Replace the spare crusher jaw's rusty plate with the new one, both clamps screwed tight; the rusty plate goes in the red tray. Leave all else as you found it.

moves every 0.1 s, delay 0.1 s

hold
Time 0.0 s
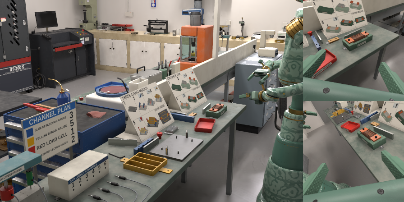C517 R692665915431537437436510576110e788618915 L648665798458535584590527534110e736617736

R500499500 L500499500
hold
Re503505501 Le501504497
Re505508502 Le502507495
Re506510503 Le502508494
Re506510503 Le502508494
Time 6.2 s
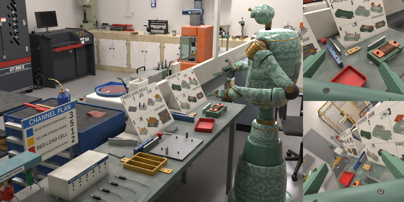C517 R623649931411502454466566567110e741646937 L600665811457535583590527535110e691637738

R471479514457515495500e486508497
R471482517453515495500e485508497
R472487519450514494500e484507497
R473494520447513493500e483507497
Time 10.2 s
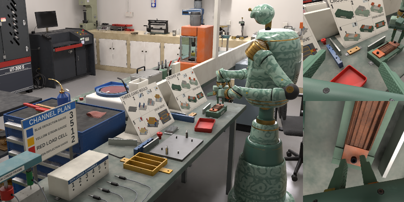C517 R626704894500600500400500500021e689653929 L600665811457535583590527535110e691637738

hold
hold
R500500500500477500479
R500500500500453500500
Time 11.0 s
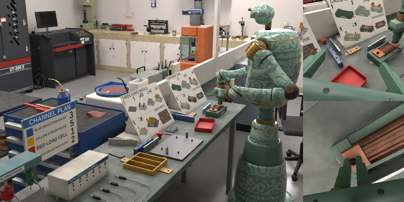C517 R626705894500600500443500418012e687649933 L600665811457535583590527535110e691637738

R501499500501444500500
R501499500500444499500
R501499500500445499500
R501499500501445500500
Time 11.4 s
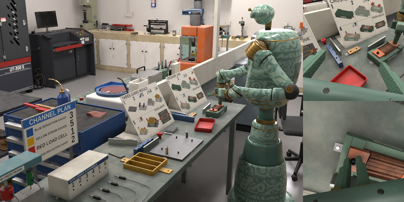C517 R626705894500600500523500403012e685646936 L600665811457535583590527535110e691637738

R501499500501444500500e497496503
R501499500500444500500
R500499500500445500500
R500499501501444500500
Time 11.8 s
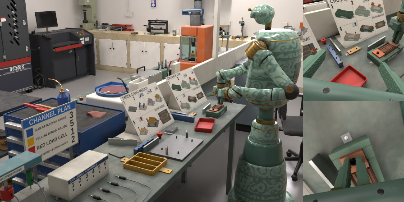C517 R626705894500600499592500461012e684644938 L600665811457535583590527535110e691637738

R500499501501444500500
R500499501501445500500
R500499501501445500500
R500499501501444500500
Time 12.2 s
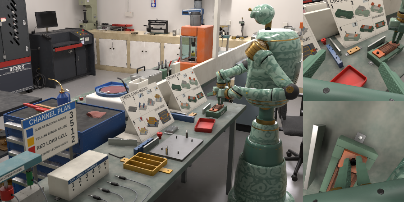C517 R626705894500600500591500542012e682641940 L600665811457535583590527535110e691637738

R500499501501444500500e498497502
R500499500500445500500
R500499500500445500500
R499499500500444500500
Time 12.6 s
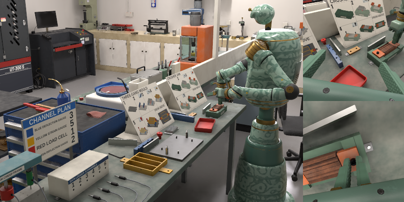C517 R626705894500600500539500592012e680639941 L600665811457535583590527535110e691637738

R499499500500444500500
R499499500500445501500
R499499500500445501500
R499499500500444500500
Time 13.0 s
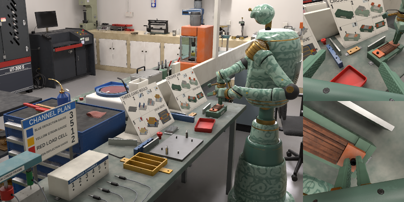C517 R626704894500600500458500591012e679637942 L600665811457535583590527535110e691637738

R499499500501444500500
R499499500500448501500e499498501
R499499500500468501500
R500499500500489500500
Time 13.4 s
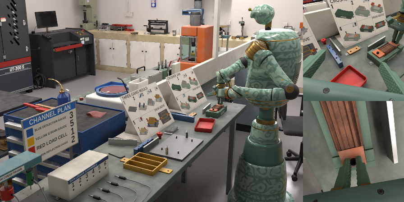C517 R626704894500600500410500543012e678636943 L600665811457535583590527535110e691637738

hold
hold
R500499499500523500510
R500499499500546500509
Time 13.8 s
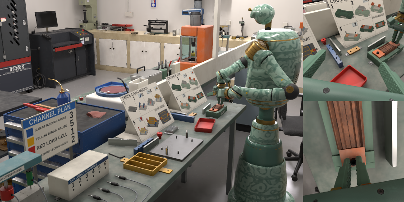C517 R626704894500600500415500553022e678636943 L600665811457535583590527535110e691637738

R500500500500555500500
R500500500500556500500
R500500500500556500500
R501500500500555500500e505507497
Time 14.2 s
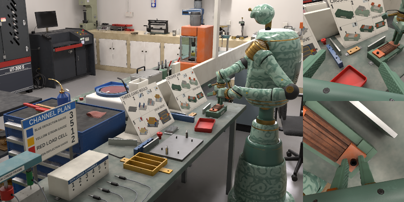C517 R626704894500600500482500598021e679637942 L600665811457535583590527535110e691637738

R501500500500555500500
R500500500500556500500
R500500500500556500500
R500500500500555500500
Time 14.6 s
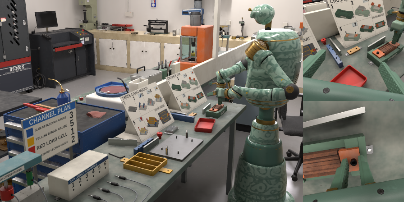C517 R626704894500600500569500572021e681640940 L600665811457535583590527535110e691637738

R501499500500555500500
R500499500500556500500
R500500500500556500500e505507495
R500500500500555500500
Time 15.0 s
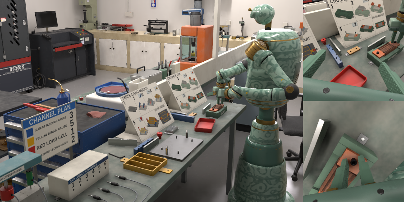C517 R626704894500600500600500508021e682642939 L600665811457535583590527535110e691637738

R500500500500555500500
R501500500500556500500
R501500500500556500500
R500500500500556500500
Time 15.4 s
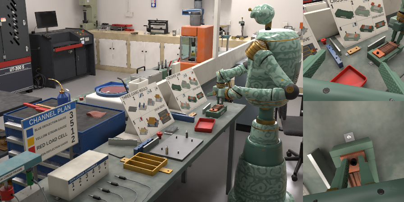C517 R626704894500600500572500431021e684644937 L600665811457535583590527535110e691637738

R500500500500555500500
R500500500500555500500e505508493
R500499500500555500500
R500499500500556500500
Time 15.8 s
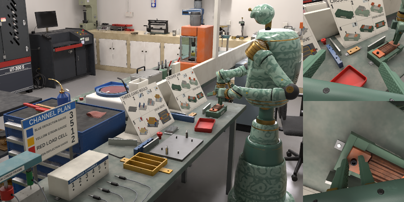C517 R626704894500600500498500400021e686647935 L600665811457535583590527535110e691637738

R501500500500556500500
R500500500500556500500
R500500500500555501500
R500500500500555501500
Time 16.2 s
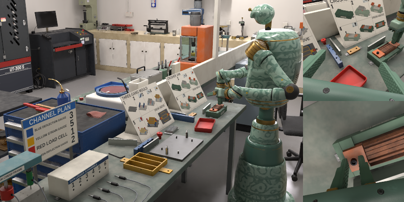C517 R626704894500600500418500443021e687650932 L600665811457535583590527535110e691637738

R501500499500556500500
R500500500500552500500
R500500500500532500500
R500500500500511500500
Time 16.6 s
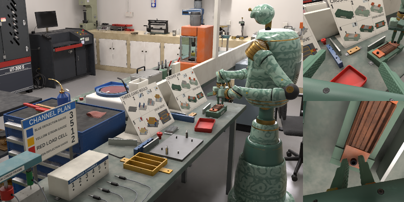C517 R626704894500600500400500499021e689652930 L600665811457535583590527535110e691637738

hold
hold
R500499500500477500479
R500499500500454500500
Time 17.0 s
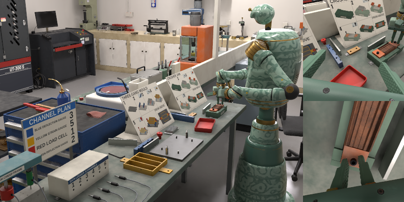C517 R626704894500600500401500487012e688652930 L600665811457535583590527535110e691637738

R500499500500445500500
R500499500500444500500
R500499500500444500500
R501499500500444500500e498495505
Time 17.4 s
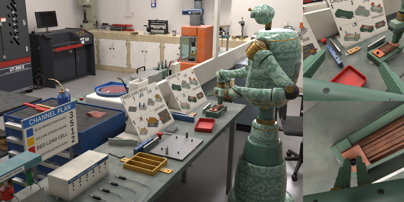C517 R626704894500600500452500412012e686648934 L600665811457535583590527535110e691637738

R501499500500445500500
R500499500500444500500
R500499500500444500500
R500499500501445500500
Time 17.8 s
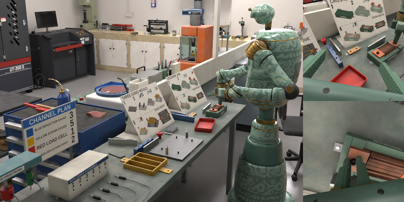C517 R626704894500600499523500403012e685646936 L600665811457535583590527535110e691637738

R500499500501445500500
R500499500501444500500
R500499500500444500500e497496503
R500499500500445500500
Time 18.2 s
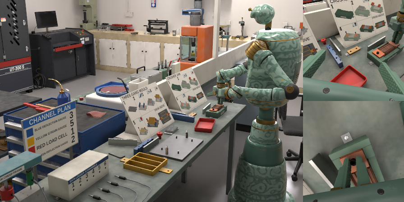C517 R626704894500600500588500452012e683644938 L600665811457535583590527535110e691637738

R500499500501445500500
R500499501501444500500
R500499501500444500500
R500499501500445500500
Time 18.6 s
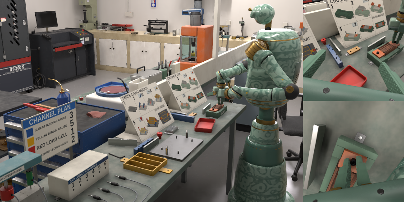C517 R626704894500600500590500543012e682641940 L600665811457535583590527535110e691637738

R500499501501445500500
R500499500501444500500e498497502
R500499500500444500500
R499499500500445500500
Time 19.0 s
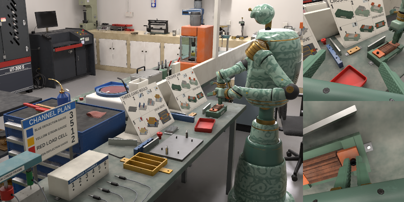C517 R626704894500600500529500596012e680639941 L600665811457535583590527535110e691637738

R499499500500445500500
R499499500500444500500
R499499500500444500500
R500499500500445501500
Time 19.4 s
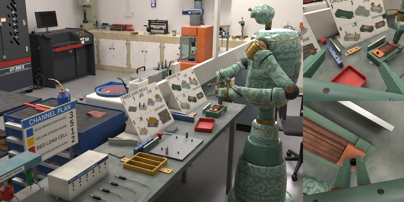C517 R626704894501600500457500590012e679637942 L600665811457535583590527535110e691637738

R500499500500445501500
R500499500500448500500e498498501
R500499500500467500500
R500499500500488500500
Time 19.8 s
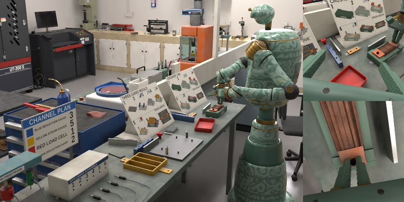C517 R626704894500600500409500543012e678636943 L600665811457535583590527535110e691637738

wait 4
R500498500
hold
hold
R499498500500523500510
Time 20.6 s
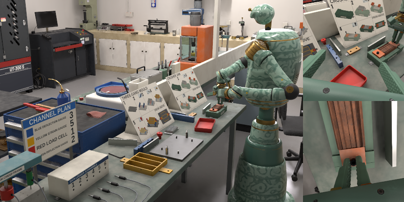C517 R626704894500600500411500545012e678636943 L600665811457535583590527535110e691637738

R499498500500547500509
R499498500500556500500
R501500500500555500500
R501500500500555500500
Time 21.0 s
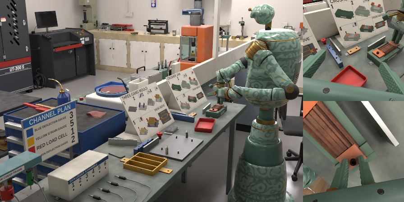C517 R626704894500600500462500592021e679637942 L600665811457535583590527535110e691637738

R501500500500556500500
R501500500500556500500e505507496
R500500500500556500500
R500500499500555500500
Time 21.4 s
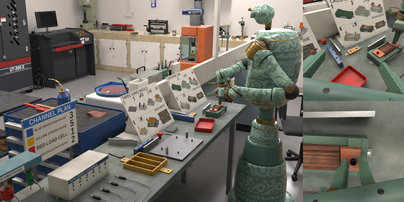C517 R626704894500600500543500590021e680639941 L600665811457535583590527535110e691637738

R500500500500555500500
R501500500500556500500
R501499500500556500500
R500499500500555500500
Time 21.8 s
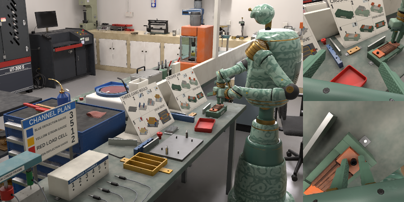C517 R626704894500600500596500528021e681641940 L600665811457535583590527535110e691637738

R500500500500555500500
R500500500500556500500e505507495
R500500500500556500500
R500500500500556500500
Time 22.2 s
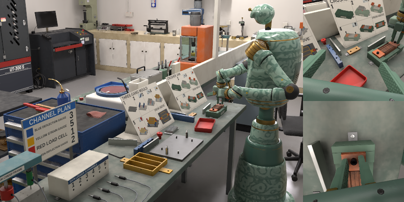C517 R626704894500600500585500447021e683643938 L600665811457535583590527535110e691637738

R500500500500555500500
R500500500500555500500
R501500500500556500500
R501500500500556501500
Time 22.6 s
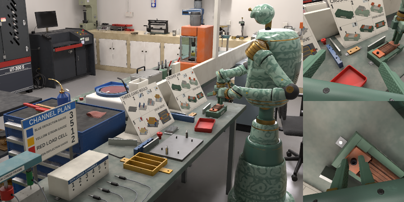C517 R626704894500600500518500402021e684645936 L600665811457535583590527535110e691637738

R500500500500555501500
R500499500500555500500e505508493
R500500500499556500500
R500500500500556500500
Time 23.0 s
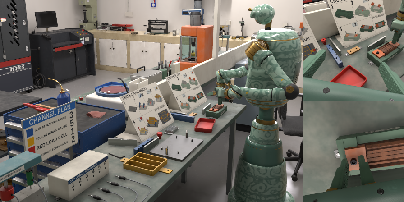C517 R626704894500600500439500421021e687648934 L600665811457535583590527535110e691637738

R501500500500555500500
R501499500500555500500
R500499500500552501500
R500500500500532501500
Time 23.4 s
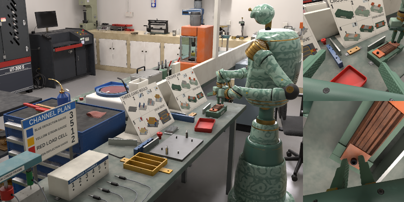C517 R626704894500600500400500490021e688651931 L600665811457535583590527535110e691637738

R500500500500511500500
R500500500
R500500500500500500500
R500500500500496500479
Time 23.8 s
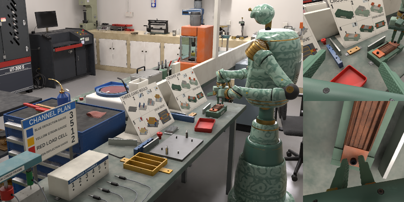C517 R626704894500600500400500500021e689651930 L600665811457535583590527535110e691637738

R500499500500477500500
R500499500500456500500
R500499500500446500500
R500499500500444500500
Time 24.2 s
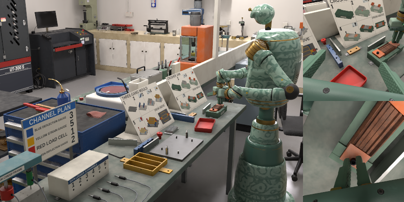C517 R626704894500600500414500448012e687649933 L600665811457535583590527535110e691637738

R501499500500444500500
R501499500500445500500
R501499500501445500500
R501499500501444500500e497496503
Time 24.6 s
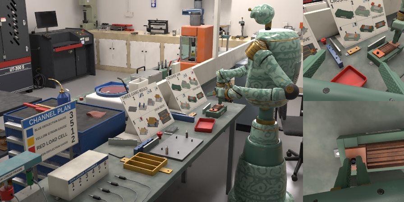C517 R626704894500600500481500402012e685646936 L600665811457535583590527535110e691637738

R501499500501444500500
R501499500500445500500
R500499500500445499500
R500499500501444499500
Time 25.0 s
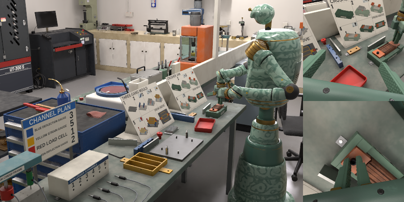C517 R626704894500600499560500420012e684644937 L600665811457535583590527535110e691637738

R500499501501444500500
R500499501500445500500
R500499501500445500500
R500499501501444501500e498497502
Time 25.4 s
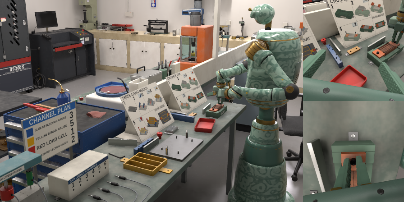C517 R626704894501600499600499491012e682641939 L600665811457535583590527535110e691637738

R500499501501444501500
R500499501500445500500
R500499501500445500500
R499499501501444501500
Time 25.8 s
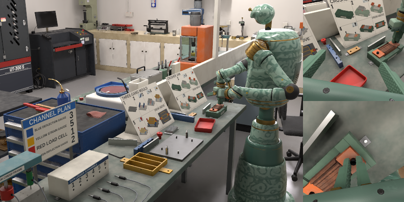C517 R626704894500600500573500568012e681640941 L600665811457535583590527535110e691637738

R499499500501444501500
R499499500500445500500e498497502
R499499500500445500500
R499499500500444500500
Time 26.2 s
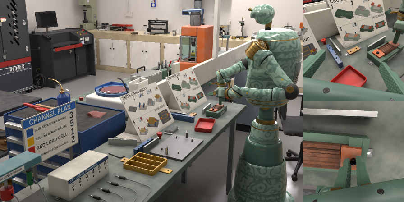C517 R626704894500600500498500600012e680638942 L600665811457535583590527535110e691637738

R499499500500444501500
R499499500500445501500
R499499500501445500500
R499499500501448500500
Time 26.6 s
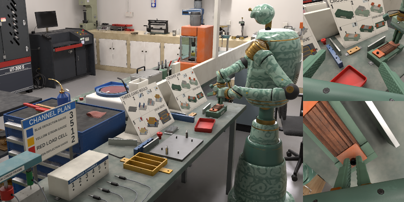C517 R626704894500600500425500566012e678635943 L600665811457535583590527535110e691637738

R499499500500467500500
hold
hold
hold
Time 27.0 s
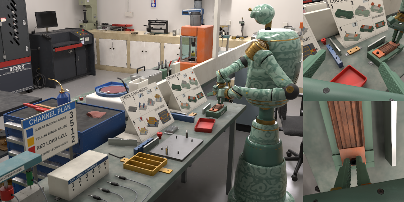C517 R626704894501600500409500541012e677635943 L600665811457535583590527535110e691637738

R499499499500523501510e504505498
R499499499500547501509
R499499500500556500500
R501500500499556500500
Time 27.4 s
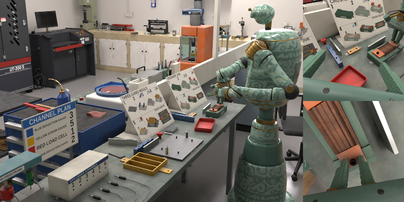C517 R626703894500600500443500582021e678636942 L600665811457535583590527535110e691637738

R501500500499556500500
R501500500500556500500
R500500499500555500500
R500500499500555500500
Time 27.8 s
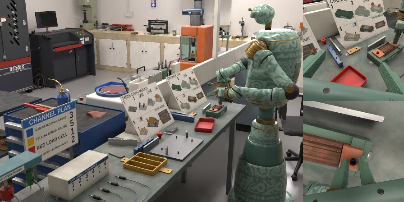C517 R626704894500600500523500597021e680638941 L600665811457535583590527535110e691637738

R500500500500556500500
R500500500500556500500e504507496
R500500500500556500500
R501500500500555500500
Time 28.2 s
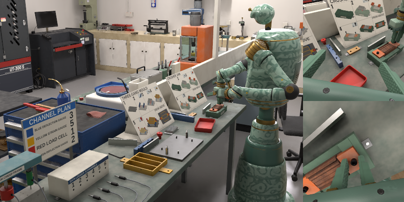C517 R626704894500600500588500547021e681640940 L600665811457535583590527535110e691637738

R501499500500555500500
R501500500500556500500
R500500500500556500500
R500500501500555500500
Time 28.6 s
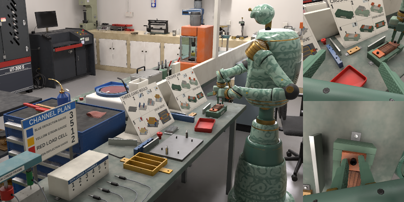C517 R626704894500600500594500466021e682642939 L600665811457535583590527535110e691637738

R500500500500555500500e505507495
R500499500500556500500
R500500500500556500500
R500500500499555500500
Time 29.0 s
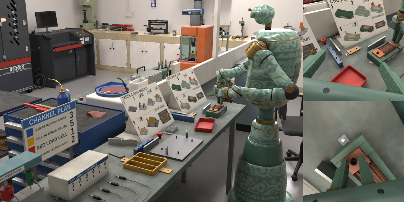C517 R626704894500600500538500407021e684645937 L600665811457535583590527535110e691637738

R500500500499555500500
R501499500500556500500
R500499499500556500500
R500500499500555500500
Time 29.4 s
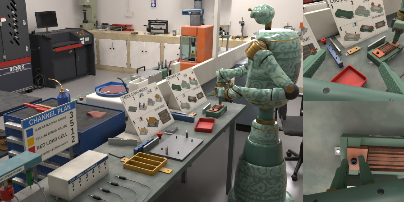C517 R626703894500600500448500415021e685647935 L600665811457535583590527535110e691637738

R501500500500555500500e506508492
R500500501500556500500
R500500500500556500500
R500500500500552500500
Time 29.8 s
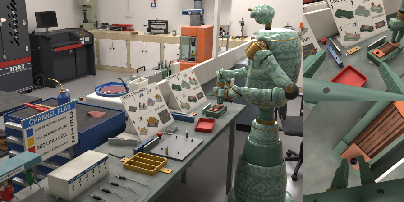C517 R626703894500600500404500472021e687650932 L600665811457535583590527535110e691637738

R501500500500532501500
R501500500500511501500
hold
hold
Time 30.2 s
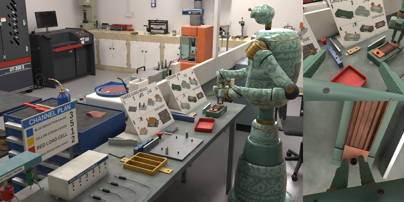C517 R626704894500600500400500500021e689651931 L600665811457535583590527535110e691637738

R500499500501477500479
R500499500501453500500
R500499500500445499500
R500499500500444499500
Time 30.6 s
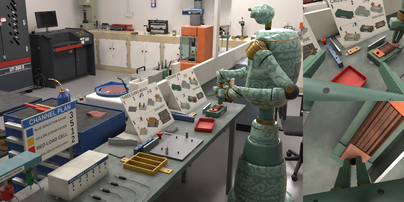C517 R626703894500600500414500448012e687649933 L600665811457535583590527535110e691637738

R500500500500444500500
R500500500500445500500
R500499500501445500500
R500499500501444500500e497496503
